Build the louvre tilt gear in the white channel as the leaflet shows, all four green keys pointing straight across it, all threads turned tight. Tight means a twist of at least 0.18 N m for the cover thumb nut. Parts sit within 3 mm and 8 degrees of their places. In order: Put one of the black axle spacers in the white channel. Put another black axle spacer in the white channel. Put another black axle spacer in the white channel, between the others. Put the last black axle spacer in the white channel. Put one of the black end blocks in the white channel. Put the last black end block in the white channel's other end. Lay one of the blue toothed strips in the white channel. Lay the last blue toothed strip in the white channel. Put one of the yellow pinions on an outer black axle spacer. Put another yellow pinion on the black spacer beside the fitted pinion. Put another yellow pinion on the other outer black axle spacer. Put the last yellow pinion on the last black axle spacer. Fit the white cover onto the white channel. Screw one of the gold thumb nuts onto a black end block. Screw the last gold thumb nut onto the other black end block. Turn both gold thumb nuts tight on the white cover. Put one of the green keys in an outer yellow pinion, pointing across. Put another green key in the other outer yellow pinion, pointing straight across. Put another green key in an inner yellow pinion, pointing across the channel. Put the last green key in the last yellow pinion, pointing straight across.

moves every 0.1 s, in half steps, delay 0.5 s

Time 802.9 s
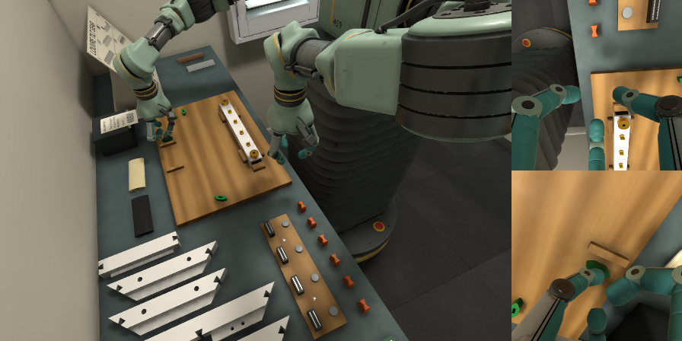C550 R414641412500600500406500467010t500501646i516509608m484510608e450568472 L508615362500600500435500424041t500529647i525486647m475486647e539532304

R501464502
R503448501t500501499
R503440501
R503442501
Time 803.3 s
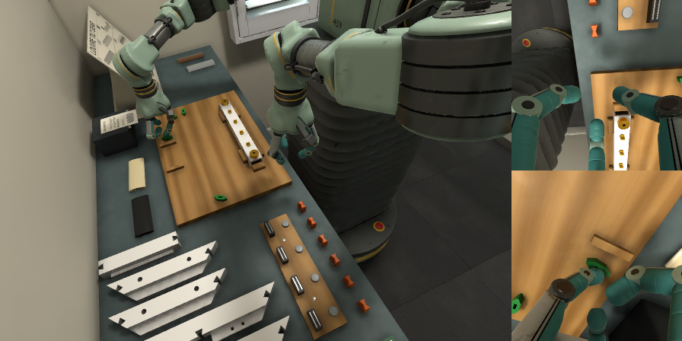C550 R413640414500600500406500467010t500501647i516509608m484510608e449568474 L508615362500600500435500424041t500529647i525486647m475486647e539532304

R503450501
R503464501
hold
hold
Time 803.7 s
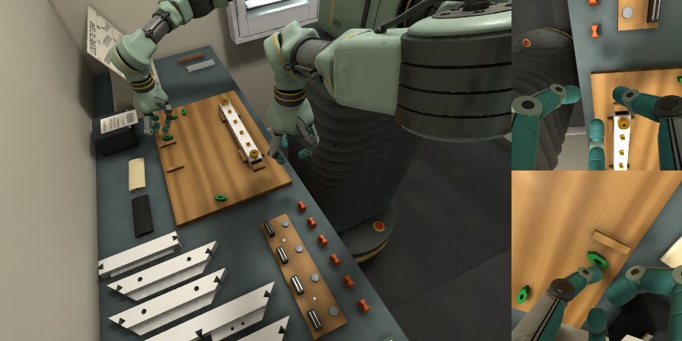C550 R413635414500600500406500467010t500499648i516509608m484510608e449566474 L508615362500600500434500424041t500529647i525486647m475486647e539532304

hold
hold
R504498499500512500500
R505502496500524500500
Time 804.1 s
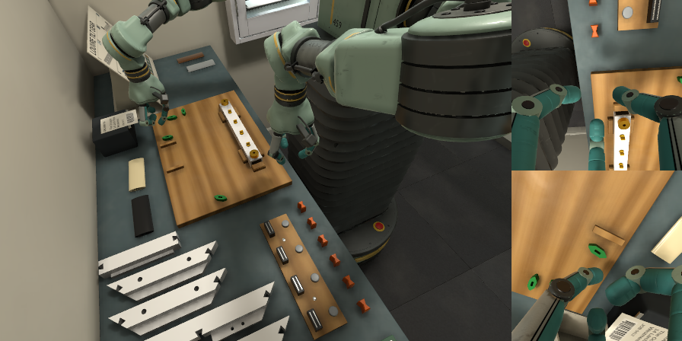C550 R413628414500600500406500467010t500500647i516509608m484510608e448561475 L508615362500600500434500424041t500529647i525486647m475486647e539532304

R506516493500536500500
R507530491500542500500
R506538493500534500500
R505536496500522500500
R503524501
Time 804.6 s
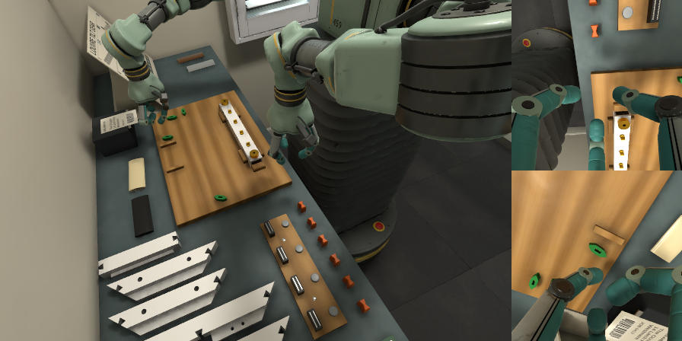C550 R413628414500600500405500468010t500500647i516509608m484510608e448560475 L508615362500600500435500424041t500529647i525486647m475486647e539532304

hold
hold
R503498501
hold
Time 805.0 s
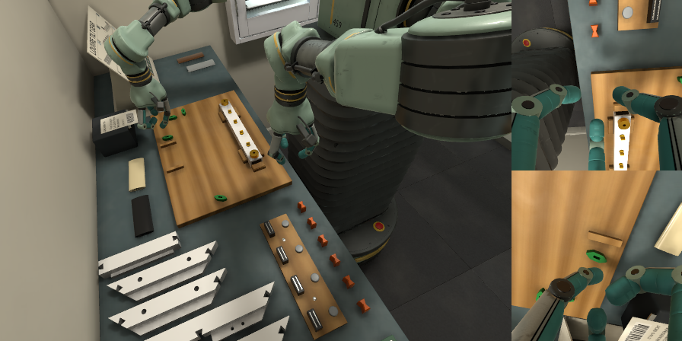C550 R414632412500600500401500488010t500500647i516509608m484510608e449562473 L508615362500600500435500424041t500529647i525486647m475486647e539532304

hold
R503506501
R503514501
R503522501
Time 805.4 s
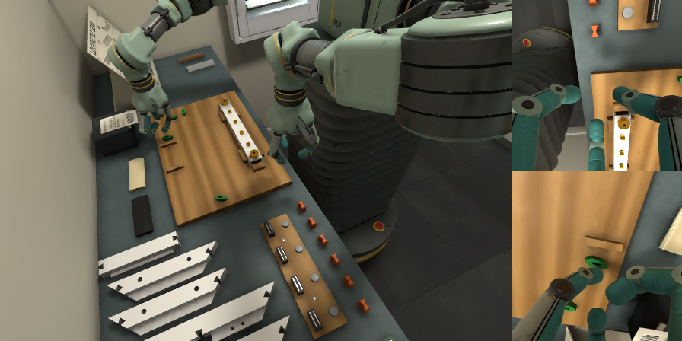C550 R414635412500600500400500492010t500500647i516509608m484510608e449564473 L508615362500600500434500424041t500529647i525486647m475486647e539532304

R503524501
R503520501
R503516501
R503510501
R503506501
hold
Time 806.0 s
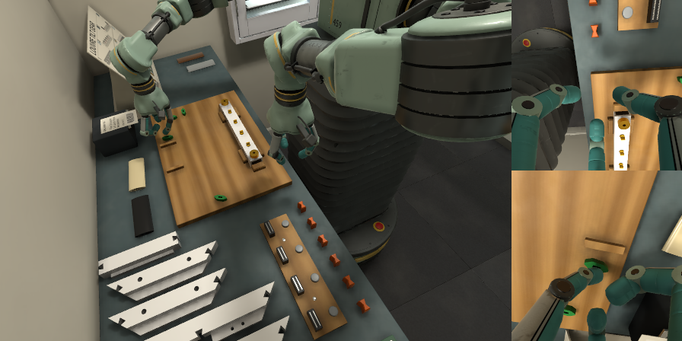C550 R414637412500600500400500492010t500500647i516509608m484510608e449565473 L508615362500600500434500424041t500529647i525486647m475486647e539532304

R503502501
hold
R503502501500502500500 L501498502
hold
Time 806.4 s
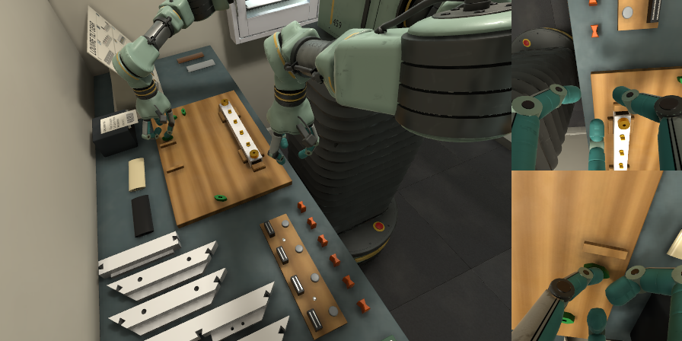C550 R414640412500600500400500492010t500500647i516509608m484510608e449567472 L508615362500600500435500424041t500529647i525486647m475486647e539532304

hold
Rt500498501
hold
R501500504
R503500507t500497502
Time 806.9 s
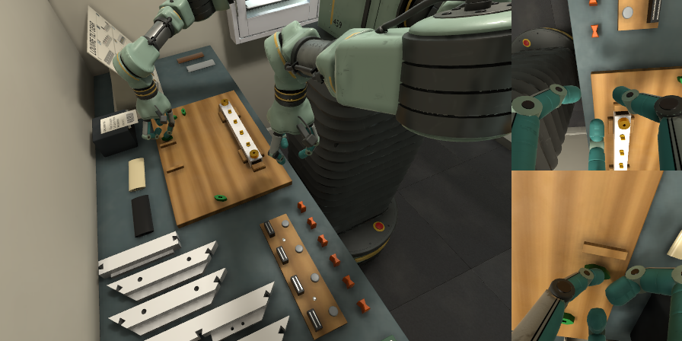C550 R414641412500600500400500492010t500501646i516509608m484510608e449567472 L508615362500600500435500424041t500529647i525486647m475486647e539532304

R501500513
R500500517
hold
Rt500497502
R502496506
R502490506t500497502
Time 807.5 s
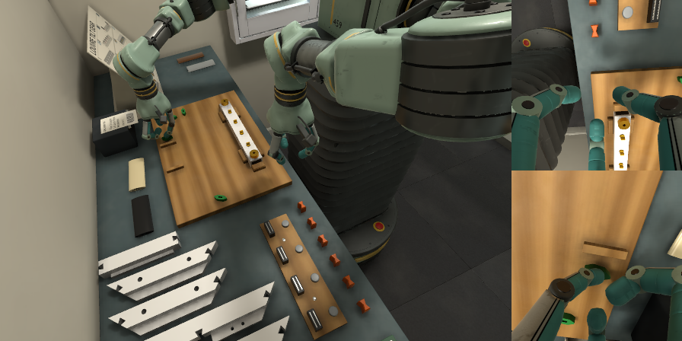C550 R414641412500600500400500493010t500501646i516509608m484510608e449567472 L508615362500600500435500424041t500529647i525486647m475486647e539532304

R501478504
R503464503
R503448501t500501499
R503442501
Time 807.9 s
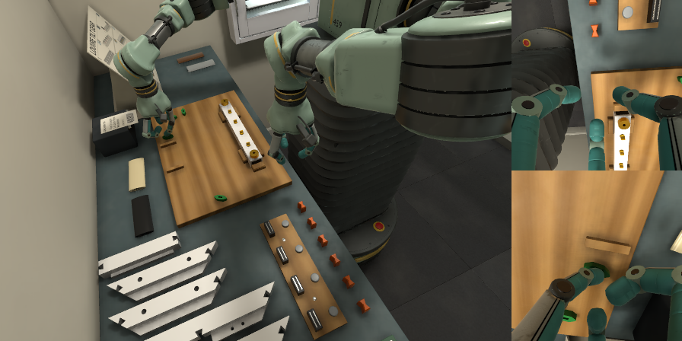C550 R414640414500600500400500493010t500501646i516509608m484510608e449567474 L508615363500600500435500424041t500529647i525486647m475486647e539532304

R503442501t500502499
R503448501
R503464501
hold
